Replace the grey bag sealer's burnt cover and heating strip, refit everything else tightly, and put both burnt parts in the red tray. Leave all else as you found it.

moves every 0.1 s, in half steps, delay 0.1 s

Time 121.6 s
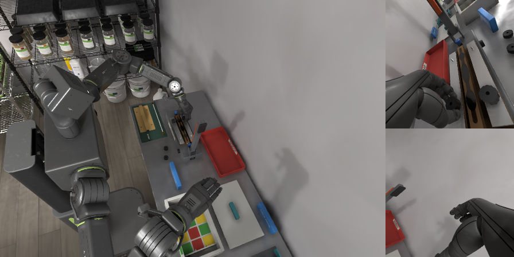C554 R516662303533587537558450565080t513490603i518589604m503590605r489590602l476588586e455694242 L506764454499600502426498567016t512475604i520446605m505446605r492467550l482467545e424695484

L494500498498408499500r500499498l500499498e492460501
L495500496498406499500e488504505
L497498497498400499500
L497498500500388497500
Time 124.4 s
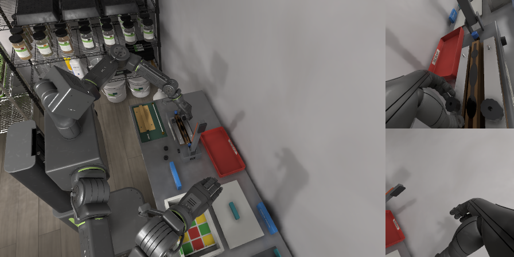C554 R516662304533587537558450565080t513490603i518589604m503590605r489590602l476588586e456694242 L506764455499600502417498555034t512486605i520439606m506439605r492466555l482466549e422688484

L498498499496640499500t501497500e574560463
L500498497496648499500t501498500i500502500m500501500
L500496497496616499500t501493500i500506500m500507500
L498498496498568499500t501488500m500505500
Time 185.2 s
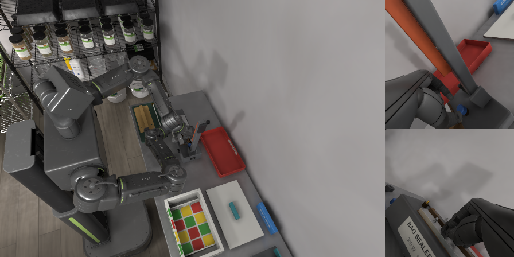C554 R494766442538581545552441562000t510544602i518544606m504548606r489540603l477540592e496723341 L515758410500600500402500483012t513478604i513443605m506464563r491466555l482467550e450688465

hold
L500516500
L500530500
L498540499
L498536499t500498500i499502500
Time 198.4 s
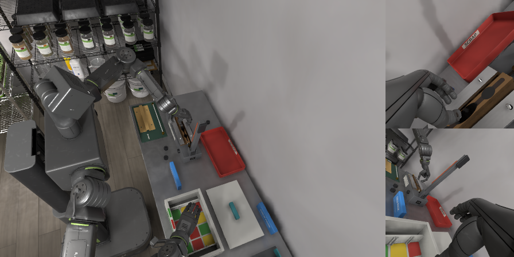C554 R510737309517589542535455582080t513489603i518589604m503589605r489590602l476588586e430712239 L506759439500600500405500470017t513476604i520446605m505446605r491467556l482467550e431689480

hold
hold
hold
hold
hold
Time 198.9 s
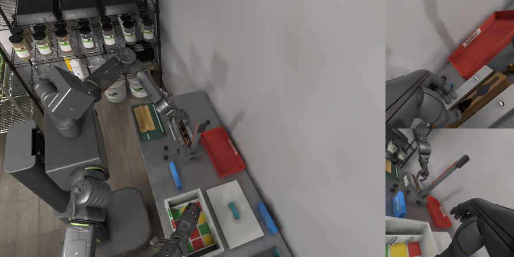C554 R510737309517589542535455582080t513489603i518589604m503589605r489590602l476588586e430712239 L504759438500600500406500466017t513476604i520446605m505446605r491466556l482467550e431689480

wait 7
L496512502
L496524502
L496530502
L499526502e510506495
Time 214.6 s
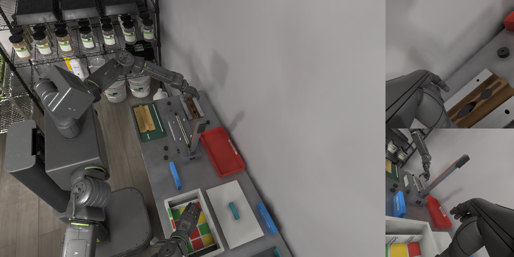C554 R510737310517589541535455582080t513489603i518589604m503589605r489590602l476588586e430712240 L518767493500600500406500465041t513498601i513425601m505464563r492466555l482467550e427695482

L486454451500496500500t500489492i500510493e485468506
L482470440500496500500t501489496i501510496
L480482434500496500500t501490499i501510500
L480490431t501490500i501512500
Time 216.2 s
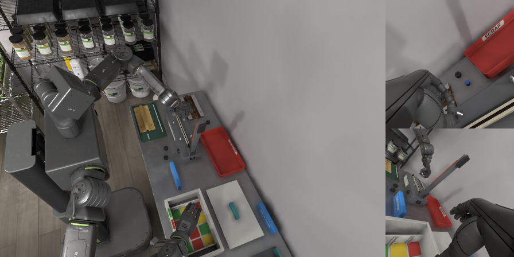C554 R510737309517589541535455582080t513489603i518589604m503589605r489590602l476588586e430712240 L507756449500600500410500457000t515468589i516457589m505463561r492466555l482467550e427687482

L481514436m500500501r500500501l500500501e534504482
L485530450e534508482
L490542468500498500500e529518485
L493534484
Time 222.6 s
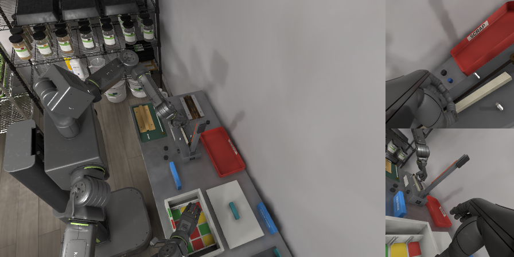C554 R510737309517589542535455582080t513489603i518589604m503589605r489590602l476588586e430711240 L504764438500600500411500455000t515467590i516454591m505463556r492465550l482466545e434691479

L499494502
L497492500
L497492500
L497490500e500488500
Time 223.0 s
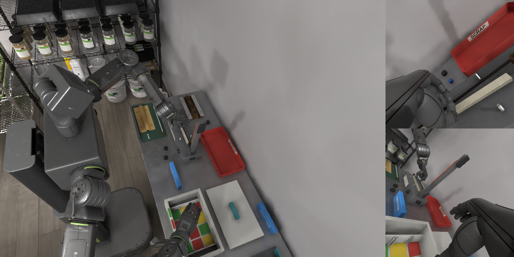C554 R510737309517589542535455582080t513489603i518589604m503589605r489590602l476588586e430711240 L504763438500600500410500455000t515467590i516454591m505463556r492465550l482466545e434691479

L497488500
L497484500
L497482500
L497478500t500498499
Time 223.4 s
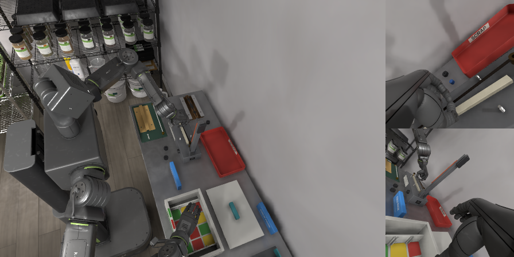C554 R510737309517589542535455582080t513489603i518589604m503589605r489590602l476588586e430711240 L504761438500600500411500455000t515467590i516454592m505463556r492465550l482466545e434689479

L499478502
L499482502
hold
L497496500
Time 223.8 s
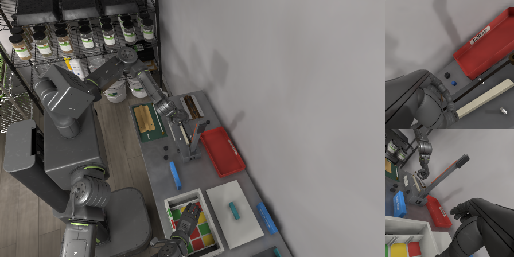C554 R510737309517589542535455582080t513489603i518589604m503589605r489590602l476588586e430711240 L504758438500600500411500455000t515467590i516454592m505463556r492465550l482466545e433687479

hold
hold
hold
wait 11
Li501503498
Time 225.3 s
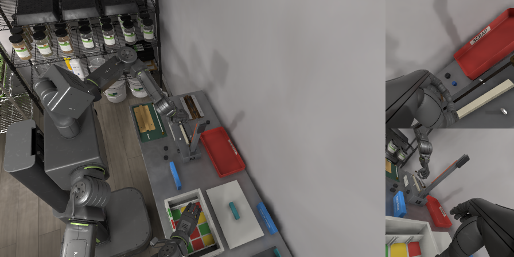C554 R510737309517589542535455582080t513489603i518589604m503589605r489590602l476588586e430711240 L504758438500600500411500455000t515467590i516454592m505463556r492465550l482466545e433687479

hold
hold
hold
hold
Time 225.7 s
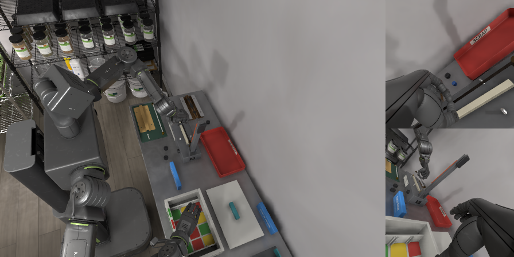C554 R510737309517589542535455582080t513489603i518589604m503589605r489590602l476588586e430711240 L504758438500600500411500455000t515467590i516455591m505463556r492465550l482466545e433687479

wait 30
L523498507
L552498513
L583500520500504500500e542498472
L597500522500510500500
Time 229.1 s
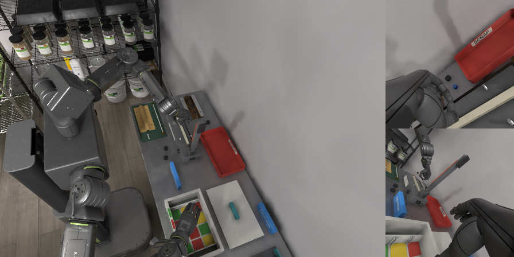C554 R510737309517589541535455582080t513489603i518589604m503589605r489590602l476588586e430711240 L509758439500600500410500455000t515467590i516455591m505463556r492465550l482466545e435687478

L605500521500516500500
L607502512501520498500
L606506498501522498500
L605512481500522497500
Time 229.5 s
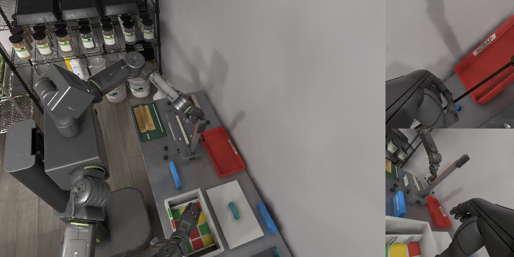C554 R510737309517589541535455582080t513489603i518589604m503589605r489590602l476588586e430711240 L527758442499600500407499464000t515467590i516455591m505463556r492465550l482466545e443688472

L598518462500522497500e571528429
L589522444500522497500e567532421
L576526428500522497500e564530415
L567528418500522497500
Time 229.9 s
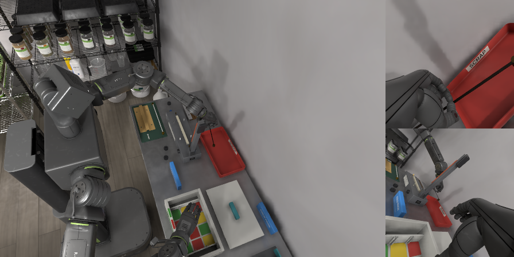C554 R510737309517589541535455582080t513489603i518589604m503589605r489590602l476588586e430711240 L544761435499600500403499476000t515467590i516455591m505463556r492465550l482466545e454692461

L562530414500522497500
L558530416500520497500
L551528425
L539522439
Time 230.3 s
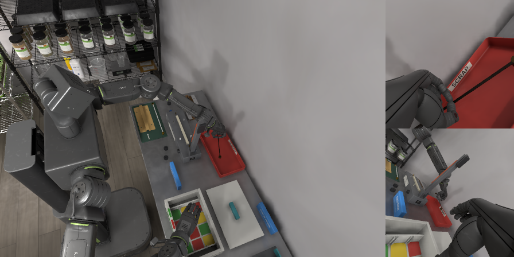C554 R510737309517589541535455582080t513489603i518589604m503589605r489590602l476588586e430711240 L555767421499600499401499488000t515467590i516455591m505463556r492465550l482466545e463699446

L522512461501502498500
L510504482
L501500496
hold
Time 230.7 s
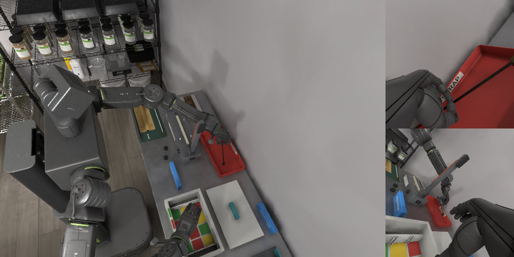C554 R510737309517589542535455582080t513489603i518589604m503589605r489590602l476588586e430711240 L559769415499600500401499489000t515467590i516455591m505463556r492465550l482466545e466704435

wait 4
L496498502
hold
hold
hold
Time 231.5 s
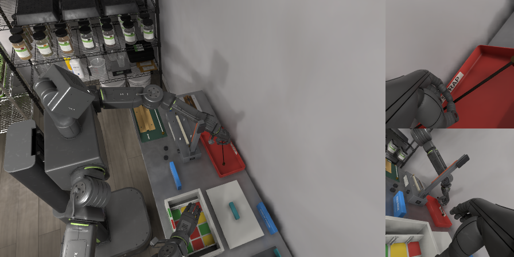C554 R510737309517589542535455582080t513489603i518589604m503589605r489590602l476588586e430711240 L559769415500600500401500490000t515467590i516455591m505463556r492465550l482466545e467704435

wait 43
L488528498
L484556494500498500500
L484572494
L490564497
L494540500
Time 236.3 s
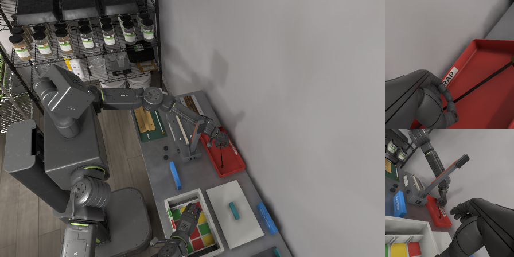C554 R510737309517589542535455582080t513489603i518589604m503589605r489590602l476588586e430711240 L557776414499600500401499489000t515467590i516455591m505463556r492465550l482466545e466708434

L494520500t500499500
Li500501500
L496500502498498499500t500501500i500499500
Li500498500
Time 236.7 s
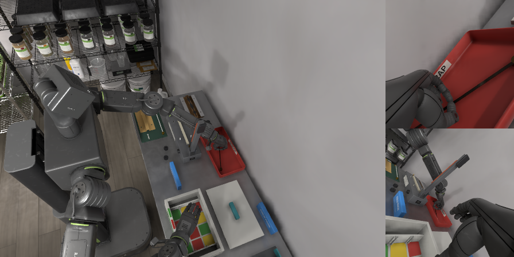C554 R510737309517589542535455582080t513489603i518589604m503589605r489590602l476588586e430711240 L557782414499600500401499489000t515468591i516455591m505463556r492465550l482466545e466711431

Lt500502500i500497500
Lt500505500i499494501m500501503r500500502l500500501
Lm500501504l500501503
Lm500500504
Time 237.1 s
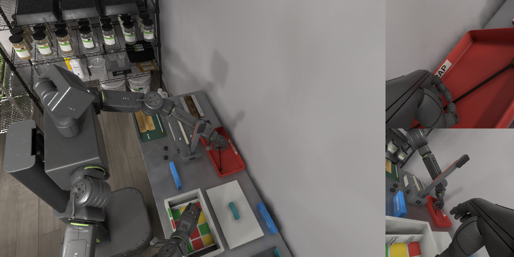C554 R510737309517589542535455582080t513489603i518589604m503589605r489590602l476588586e430711240 L557782414500600499401500488000t515470591i516452591m505463557r492465550l482466545e466712432

Lm500500503r500500502l501501503
hold
hold
Lm500500501r500500501l500500501
hold
Lr500501501
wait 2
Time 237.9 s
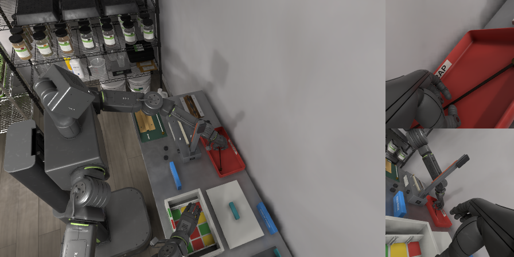C554 R510737309517589542535455582080t513489603i518589604m503589605r489590602l476588586e430711240 L557782414500600499401500488005t515473590i515448592m505464562r492466555l482468550e466712432

Lr500501501
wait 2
L496462502e507470514
L496426502
L494388510
L486380522
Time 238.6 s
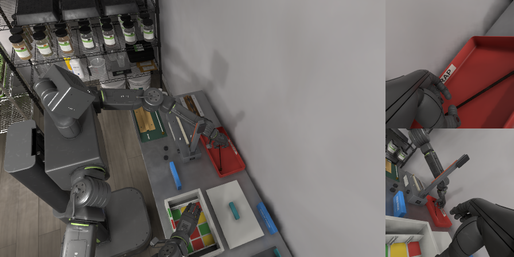C554 R510737309517589542535455582080t513489603i518589604m503589605r489590602l476588586e430711240 L557775414500600500401500488005t515473590i515448592m505464562r492466555l482468550e466708434

L475400557
L462432591e463450590
L452466622e451466598
L447486633
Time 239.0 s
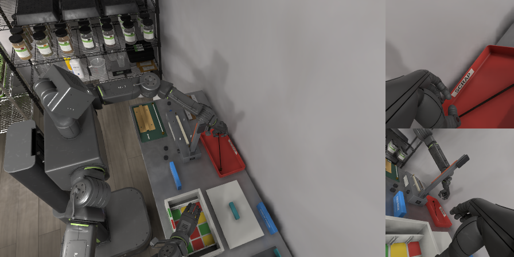C554 R510737309517589542535455582080t513489603i518589604m503589605r489590602l476588586e430711240 L553760424500600500401500488005t515473590i515448592m505464562r492466555l482468550e463696446

L443496635
L438500631
L420500613
L398500589e412484588
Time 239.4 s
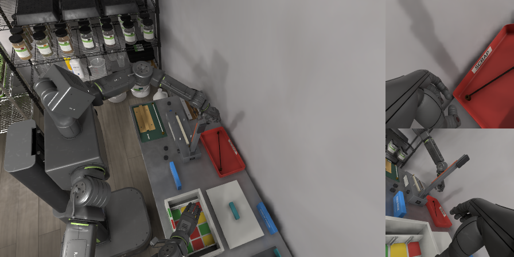C554 R510737309517589542535455582080t513489603i518589604m503589605r489590602l476588586e430711240 L544759446500600499401500488005t515473590i515448592m505464562r492466555l482468550e453694462

L376500563502496501500e399478585
L363500541502492501500e392480578
L356504530499486502500e389490569
L356502525499482502500e383492561
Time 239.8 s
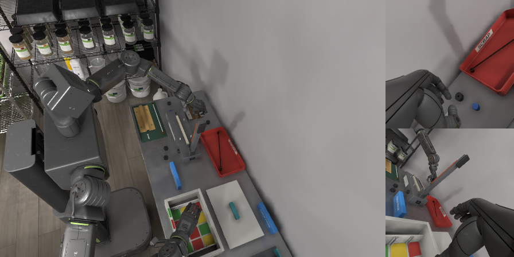C554 R510737309517589542535455582080t513489603i518589604m503589605r489590602l476588586e430711240 L524759457500600500401501485005t515473590i515448592m505464562r492466555l482468550e436691477

L354504523499480502500
L356502522499478502500
L356504522499478502500
L356504525499478502500
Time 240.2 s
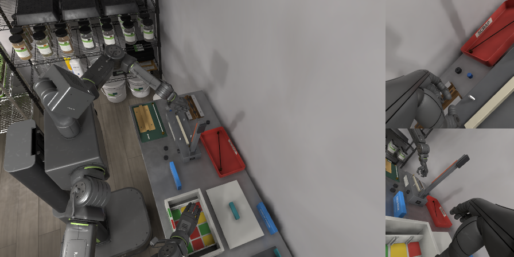C554 R510737310517589542535455582080t513489603i518589604m503589605r489590602l476588586e430711240 L501760461501600500403501474005t515473590i515448592m505464562r492466555l482468550e416691487

L356506525500478503500
L360510523500478503500
L379534518500478503500
L406562515499480502500
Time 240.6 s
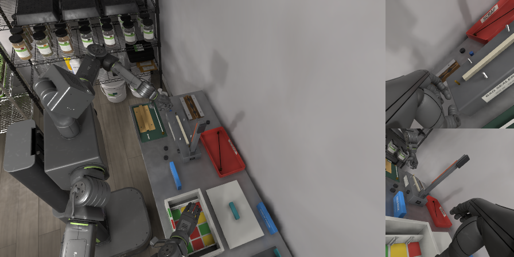C554 R510737310517589542535455582080t513489603i518589604m503589605r489590602l476588586e430711240 L477761465501600500407500462005t515473590i515448592m505464562r492466555l482468550e393694490

L443578509499486502500
L472572505e506512500
L490548502e517504501
hold
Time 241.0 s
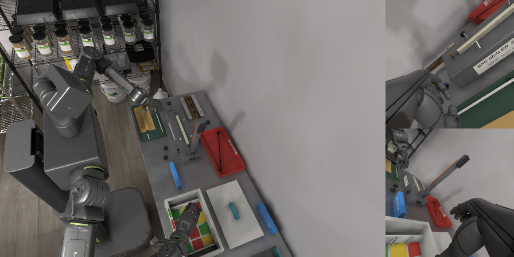C554 R510737310517589541535455582080t513489603i518589604m503589605r489590602l476588586e430711240 L467773467500600499411500455005t515473590i515448592m505464562r492466555l482468550e385697490

L497506500
hold
hold
hold
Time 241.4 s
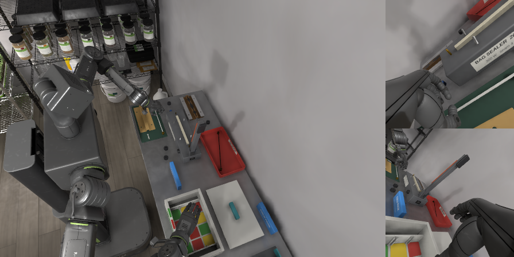C554 R510737310517589541535455582080t513489603i518589604m503589605r489590602l476588586e430711240 L467774467500600499411500455005t515473590i515448592m505464562r492466555l482468550e386697490

hold
hold
L501498498
hold
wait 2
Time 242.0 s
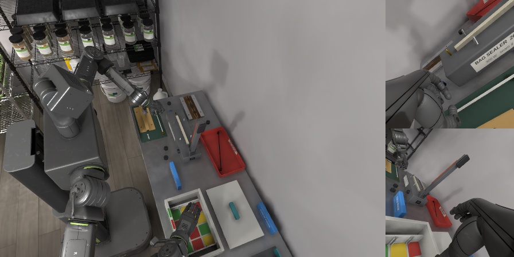C554 R510737310517589541535455582080t513489603i518589604m503589605r489590602l476588586e430711240 L468774467500600499411500455005t515473590i515448592m505464562r492466555l482468550e387697490

hold
L497500500
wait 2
L497514500
L497532500
L497544500
L497544500
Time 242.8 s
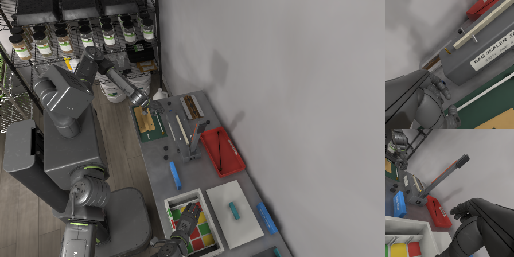C554 R510737310517589541535455582080t513489603i518589604m503589605r489590602l476588586e430711240 L468776467500600499411500455005t515473590i515448592m505464562r492466555l482468550e388697490

L497530500
hold
hold
Lt500499500i500502500
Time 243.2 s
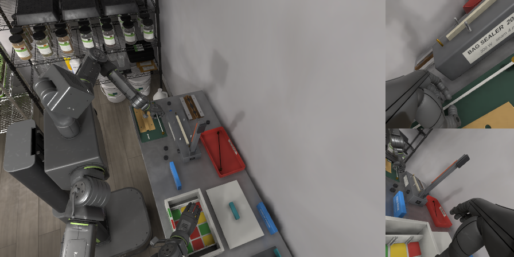C554 R510737310517589541535455582080t513489603i518589604m503589605r489590602l476588586e430711240 L468782467500600499411499455005t515473590i515448592m505464562r492466555l482468550e390699490

Lt500495500i500505500
Li500505500
Li501505500
Lt500497500i501505499
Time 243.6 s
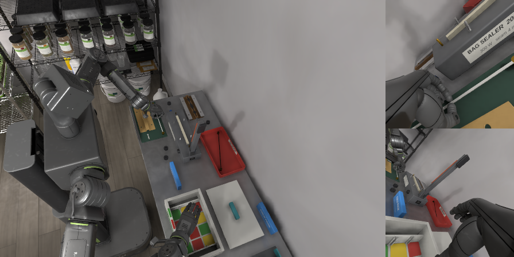C554 R510737310517589541535455582080t513489603i518589604m503589605r489590602l476588586e430711240 L467782467500600499411500455000t515469591i515453592m506464562r492466555l482468550e390699490

Lt500497500i501505499
Lt500501499i500501499
L498500499t500499498i500502498m500500498r500500498l500499499
Lt501498498m500500497l500499498
Lt501497499i500503499r500500497
Li500502500m500500497l501500498
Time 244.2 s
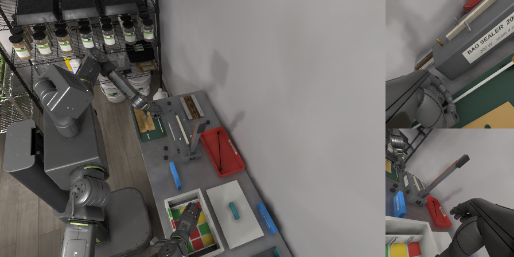C554 R510737310517589541535455582080t513489603i518589604m503589605r489590602l476588586e430711240 L468782467500600499411500455000t514468590i516456591m506463561r492466554l482467549e391699490

Lr500500498l500500498
Lm500500498r500499498
Ll500499499
hold
hold
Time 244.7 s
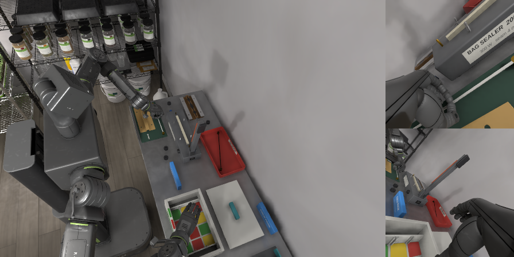C554 R510737310517589541535455582080t513489603i518589604m503589605r489590602l476588586e430711240 L468782467500600499411500455000t515468590i516456592m506463557r492465551l482466546e391699490

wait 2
L497474500
L499446502
L501414498501500498500i500502499m500500499
L506400492t500497499
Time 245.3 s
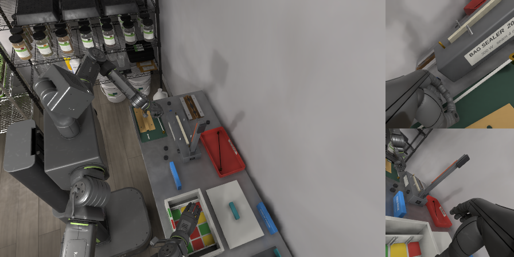C554 R510737310517589541535455582080t513489603i518589604m503589605r489590602l476588586e430711240 L468779467500600499411500455000t515468590i516456592m506463557r492465551l482466546e389698490

L524404478
L545420462i501503499
L567444446e591478504
L580464437
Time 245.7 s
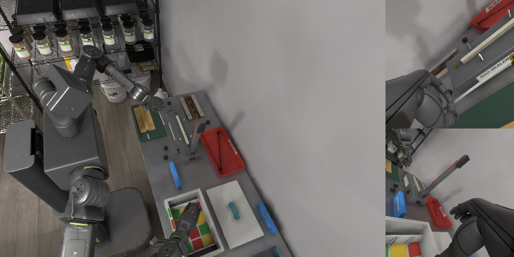C554 R510737310517589541535455582080t513489603i518589604m503589605r489590602l476588586e430711240 L471763464501600500411500455000t515467590i516456592m506463556r492465551l482466546e387695490

L587474432
L588480430
L586480429
L584482429e619486465
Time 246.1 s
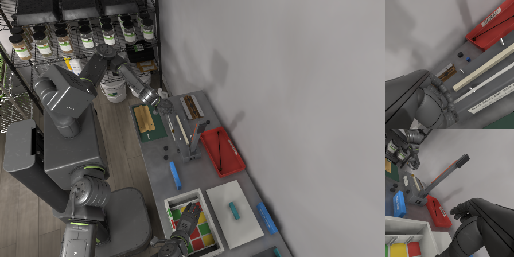C554 R510737310517589541535455582080t513489603i518589604m503589605r489590602l476588586e430711240 L485758454500600500411500455000t515468590i517456592m506463556r492465551l482466546e407692489

L584490429500502500500
L578502435
L560522451
L536536470
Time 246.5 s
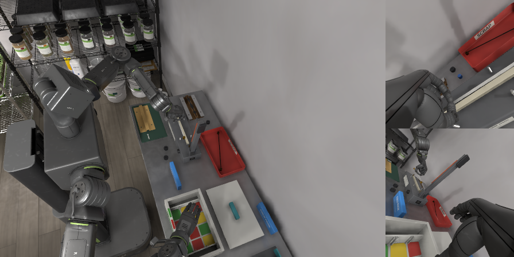C554 R510737309517589541535455582080t513489603i518589604m503589605r489590602l476588586e430711240 L500756442499600500411499455000t515468590i517456592m506463556r492465551l482466546e427690483

L514534486
hold
hold
hold
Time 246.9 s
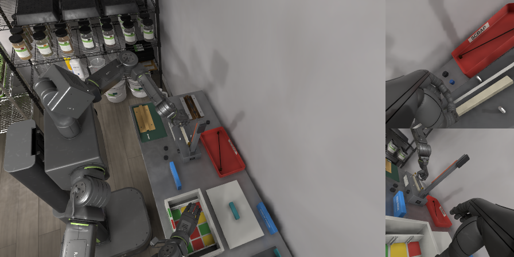C554 R510737309517589541535455582080t513489603i518589604m503589605r489590602l476588586e430711240 L505762438499600500410499455000t515468590i517456592m506463556r492465551l482466546e433693479

hold
hold
hold
L497498503
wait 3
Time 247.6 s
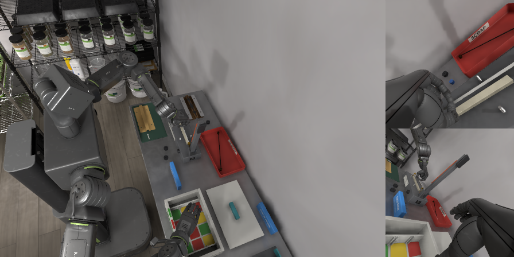C554 R510737309517589542535455582080t513489603i518589604m503589605r489590602l476588586e430711240 L505762438500600500410500456000t515468590i517456592m506463556r492465551l482466546e433693479

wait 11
L496502502500498500500
L495506503503496500500
L495510503
L496510502
L497510500
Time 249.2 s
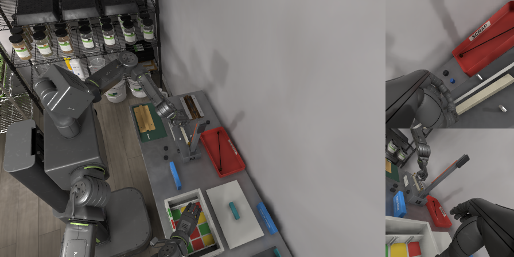C554 R510737309517589542535455582080t513489603i518589604m503589605r489590602l476588586e430711240 L504763438500600501411500454000t515468590i517456592m506463556r492465551l482466546e433694479

L497510500
L497508500
hold
hold
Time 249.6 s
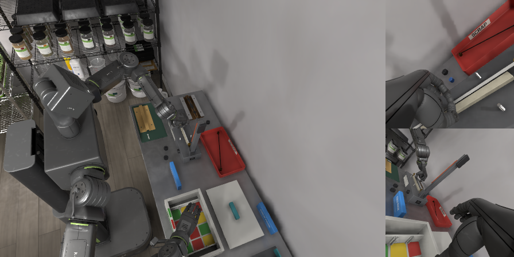C554 R510737309517589542535455582080t513489603i518589604m503589605r489590602l476588586e430711240 L504764438500600501411500454000t515468590i517457592m506463556r492465551l482466546e433695479

hold
hold
hold
L497494500
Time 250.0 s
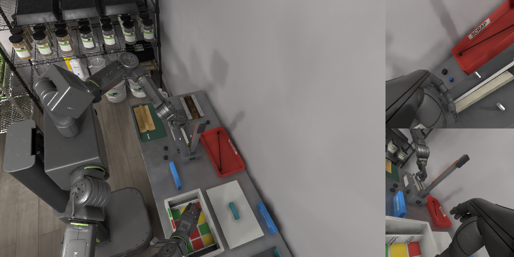C554 R510737309517589542535455582080t513489603i518589604m503589605r489590602l476588586e430711240 L504765438500600501411500454000t515468590i517457592m506463556r492465551l482466546e433695479

L499490502
L499486502502500501500
L499486502
L498486499504500501500e508484496
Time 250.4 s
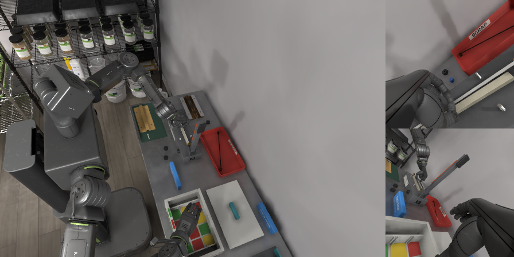C554 R510737309517589542535455582080t513489603i518589604m503589605r489590602l476588586e430711240 L504763438500600501411500454000t515468590i517457592m506463556r492465551l482466546e433695479

L498488499
L498490499
hold
hold
